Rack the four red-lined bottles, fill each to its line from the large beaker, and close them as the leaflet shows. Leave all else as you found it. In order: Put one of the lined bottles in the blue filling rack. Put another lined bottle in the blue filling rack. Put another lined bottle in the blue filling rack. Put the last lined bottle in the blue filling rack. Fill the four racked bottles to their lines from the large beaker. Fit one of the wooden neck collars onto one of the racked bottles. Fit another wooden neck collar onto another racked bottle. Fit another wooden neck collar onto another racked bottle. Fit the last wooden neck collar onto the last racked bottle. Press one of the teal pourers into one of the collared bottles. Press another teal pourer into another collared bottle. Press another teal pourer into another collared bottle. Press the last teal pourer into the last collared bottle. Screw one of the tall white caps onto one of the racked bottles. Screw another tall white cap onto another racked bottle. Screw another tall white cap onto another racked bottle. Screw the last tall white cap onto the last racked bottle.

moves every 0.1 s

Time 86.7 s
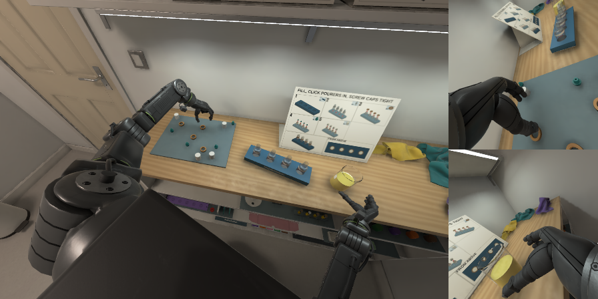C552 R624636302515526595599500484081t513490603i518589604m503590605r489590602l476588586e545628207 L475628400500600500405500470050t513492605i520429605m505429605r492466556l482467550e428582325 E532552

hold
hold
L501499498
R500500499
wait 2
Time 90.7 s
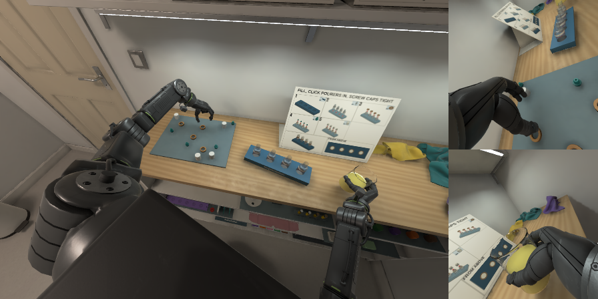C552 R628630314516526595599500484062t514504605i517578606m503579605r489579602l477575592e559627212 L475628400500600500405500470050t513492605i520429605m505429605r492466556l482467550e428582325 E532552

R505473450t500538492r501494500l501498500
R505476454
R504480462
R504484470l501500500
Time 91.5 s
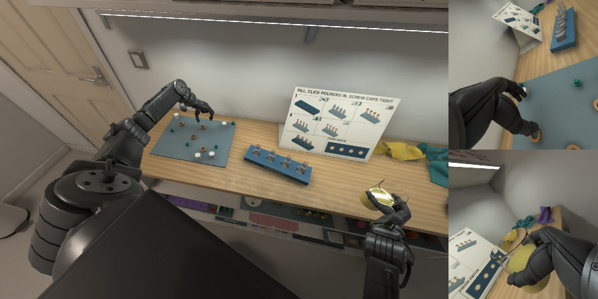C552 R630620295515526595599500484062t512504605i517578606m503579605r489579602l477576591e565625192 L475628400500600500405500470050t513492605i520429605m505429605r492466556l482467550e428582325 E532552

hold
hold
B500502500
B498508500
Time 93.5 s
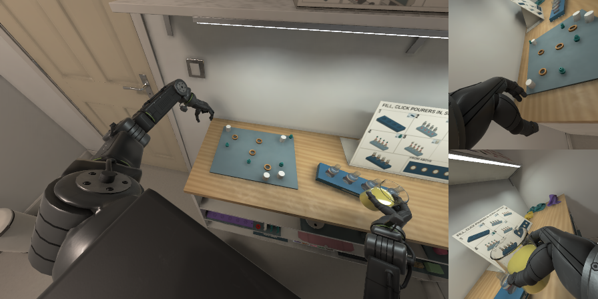C552 R631620295515526595599500484062t512504605i517578606m503579605r489579602l477576592e564625193 L475628400500600500405500470050t513492605i520429605m505429605r492466556l482467550e426582326 E532552

B492533500
B494525500
B497515500
Rt503538492r500493500l500498501
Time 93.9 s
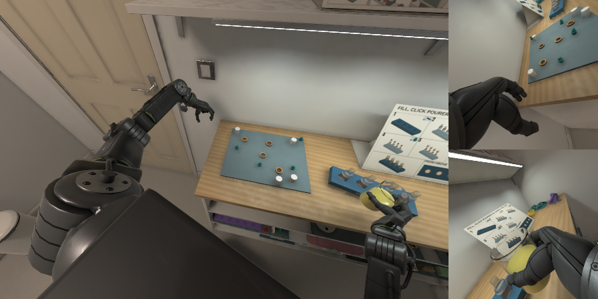C552 R631620295515526595599500484062t512504605i517578606m503579605r489579602l477576592e566624192 L476628400501600500405500470050t513492605i520429605m505429605r492466556l482467550e429582325 E532552

hold
hold
hold
hold
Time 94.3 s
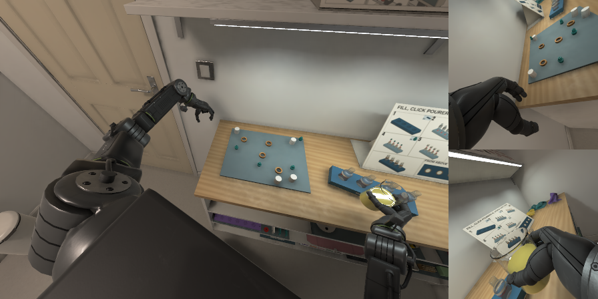C552 R630621295515526595599500484062t513504605i517578606m503579605r489579602l477575592e564625192 L475627400500600500405500470050t513492605i520429605m505429605r492466556l482467550e427582326 E532552

hold
hold
hold
hold
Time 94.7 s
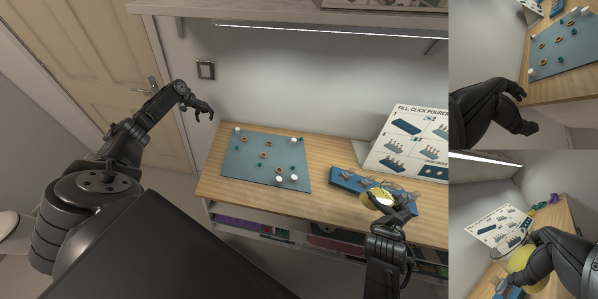C552 R630620295515526595599500484062t513504605i517578606m503579605r489579602l477575592e565625192 L475628400500600500405500470050t513492605i520429605m505429605r492466556l482467550e428582325 E532552

Rt501538492l501499500 E491499
E469496
E437492
E403488
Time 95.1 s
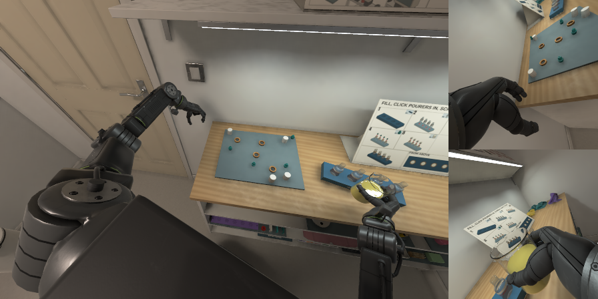C552 R626621303509526596600500490062t513504605i517578606m503579605r489579602l477575591e567625196 L465628398500600500407500464050t513492605i520429605m505429605r492466556l482467550e422583321 E529551

E374485
E355483
E347482
E352483
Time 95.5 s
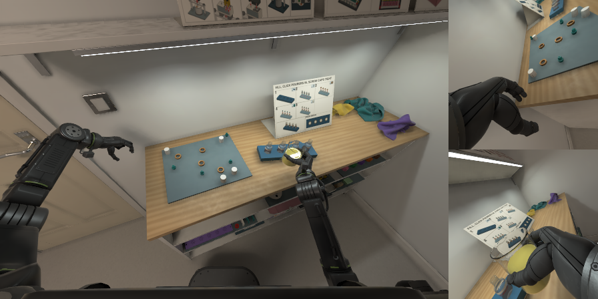C548 R564622360454526585588500548062t513504605i517578606m503579605r489579602l477575591e575626238 L377629349500600500443500418050t513492605i520429605m505429605r492466556l482467550e385584261 E495547

Rt500538492m501486499 E370485
E399488
E436492
hold
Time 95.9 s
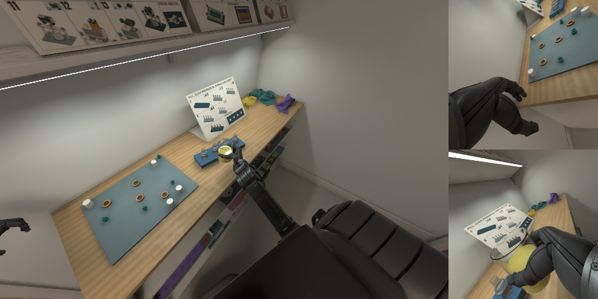C544 R497623374420526554556500583062t512504604i517578606m503579605r489579602l477576591e562627271 L336630279500600500487500401050t513492605i520429605m505429605r492466556l482467550e383585204 E468544

hold
hold
hold
hold
hold
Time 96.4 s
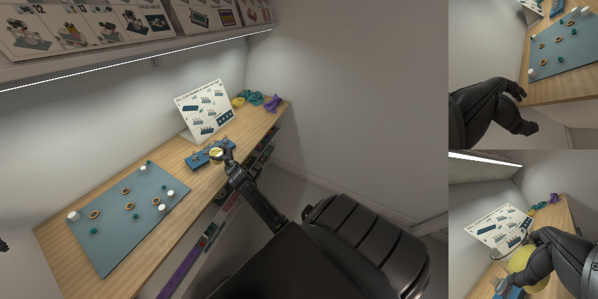C544 R491623374418526551553500585062t512504604i517578606m503579605r489579602l477576591e560627274 L334631271500600500491500400050t513492605i520429605m505429605r492466556l482467550e385585199 E465544

R497501502
R493504504499499498500
R490505506498497495500
R490504507496496491500
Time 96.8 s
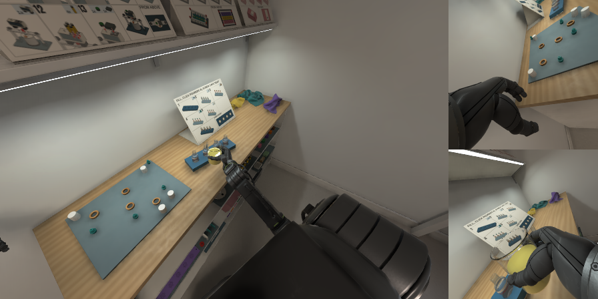C544 R488625375418529549551500586062t512504604i517578606m503579605r489579602l477576591e559627276 L334631271500600500491500400050t513492605i520429605m505429605r492466556l482467550e385585199 E465544

R490503507495494488500
R490503507494493486500
R490503507493492484500
R490503507493492484500
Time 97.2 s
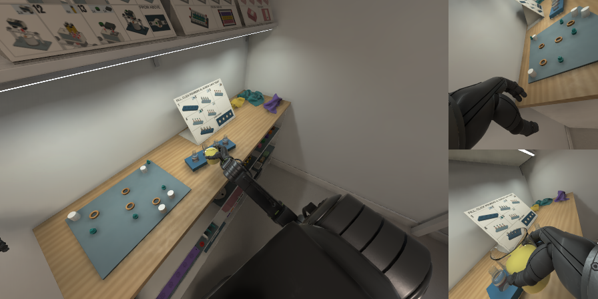C544 R485627377420543541545498589062t512504604i517578606m503579605r489579602l477576591e562624285 L334631271500600500491500400050t513492605i520429605m505429605r492466556l482467550e385585199 E465544

R490503507493492484500
R491503506493492484500t502538492r501492501l499499501
R491502506493492484500
R491503506493493484500
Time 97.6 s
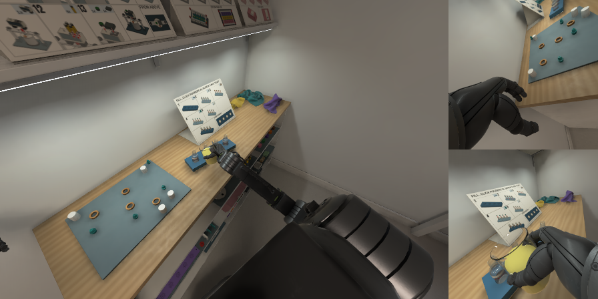C544 R481629379426559531537498593062t512504604i517578606m503579605r489579602l476576591e563620295 L334631271500600500491500400050t513492605i520429605m505429605r492466556l482467550e385585198 E465544

R490503507494493484500r501493500l500498501
R489503507494492484500e491483531
R490502507494493485500e490484529
R491501506494493487500
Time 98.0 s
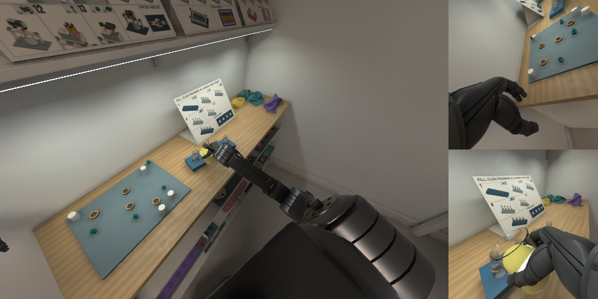C544 R478631381434572522530499595062t512504604i517578606m504579605r490579602l476575592e561615304 L334631271500600500491500400050t513492605i520429605m505429605r492466556l482467550e385585198 E465544

R494501504495495489500
R496500503497496492500t503541491i500478499r500495500
R498499501
hold
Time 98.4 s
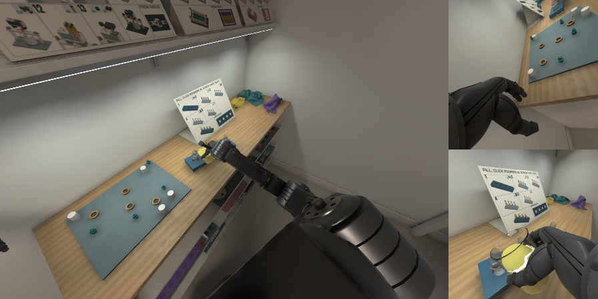C544 R477631382440578516526500597062t513504604i518578606m504579605r489579602l476575592e559612309 L334631271500600500491500400050t513492605i520429605m505429605r492466556l482467550e385585198 E465544

hold
hold
hold
hold
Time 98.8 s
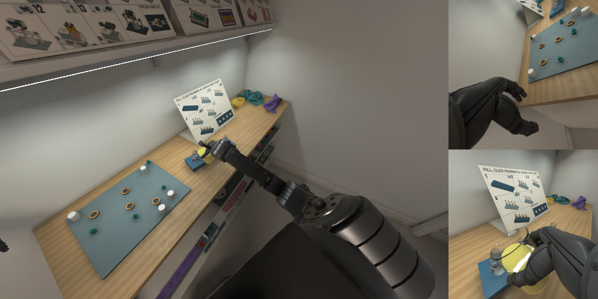C544 R477631382440579516526500597062t513504604i518578606m504579605r489579602l476575592e558612309 L334631271500600500491500400050t513492605i520429605m505429605r492466556l482467550e385585198 E465544

hold
R500499499
hold
hold
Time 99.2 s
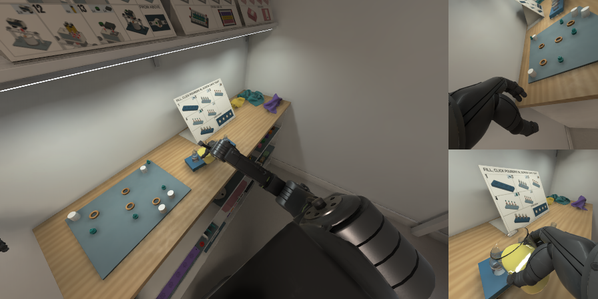C544 R476631382440579516526500597062t513504604i518578606m504579605r489579602l476575592e558612309 L334630271500600500491500400050t513492605i520429605m505429605r492466556l482467550e385585198 E465544

R501498499
hold
hold
hold
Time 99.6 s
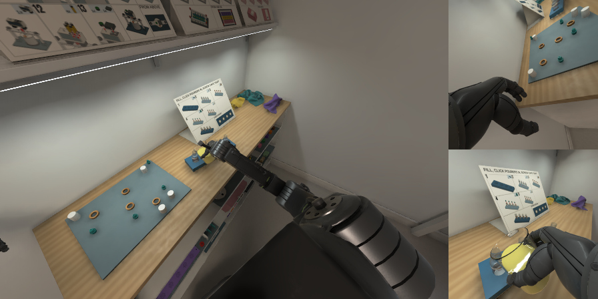C544 R476631382440579516526500597062t513504604i518578606m504579605r489579602l476575592e558612309 L334630271500600500491500400050t513492605i520429605m505429605r492466556l482467550e385585198 E465544

Re501496504
R501498499e510484515
Re517471525
R501498499e521459533
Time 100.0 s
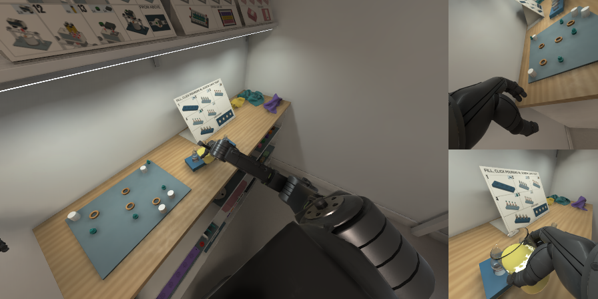C544 R476631382440579517526499597062t513504604i518578606m504579605r489579602l476575592e561609312 L334631271500600500491500400050t513492605i520429605m505429605r492466556l482467550e385585198 E465544

Re520454534
Re516451533
Re512452530
Re507453528
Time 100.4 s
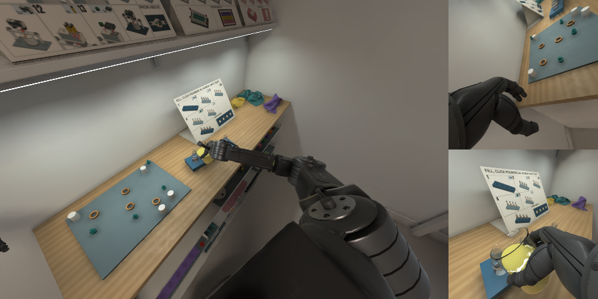C544 R475631381440578517526499597062t513504604i518578606m504579605r489579602l476575592e566595322 L334631271500600500491500400050t513492605i520429605m505429605r492466556l482467550e385585198 E465544

Re503455525
Re500456522
Re497457520
Re494459518
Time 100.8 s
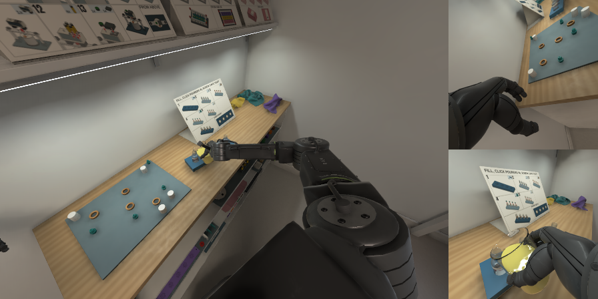C544 R476631381440578517526499597062t513504604i518578606m504579605r489579602l476575592e567582329 L334631271500600500491500400050t513492605i520429605m505429605r492466556l482467550e385585198 E465544

Re491459517
Re489461515
Re486460514
Re482461513
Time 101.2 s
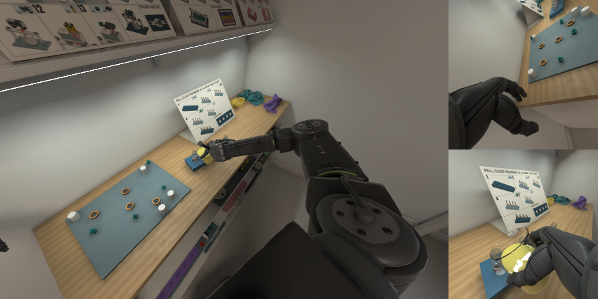C544 R476631381440578516526500597062t513504604i518578606m504579605r489579602l476575592e564570334 L334631271500600500491500400050t513492605i520429605m505429605r492466556l482467550e385585198 E465544

hold
R502498500
Re494490503
hold
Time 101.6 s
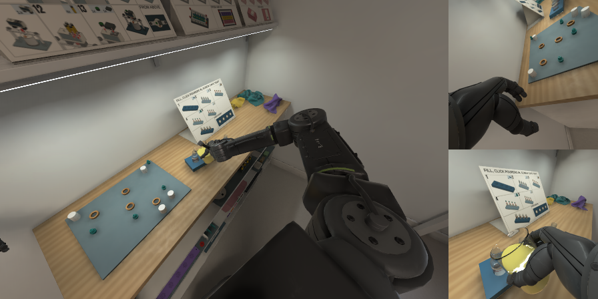C544 R476631382440578516526500597062t513504604i518578606m504579605r489579602l476575592e561563336 L334631271500600500491500400050t513492605i520429605m505429605r492466556l482467550e385585198 E465544

hold
hold
hold
hold
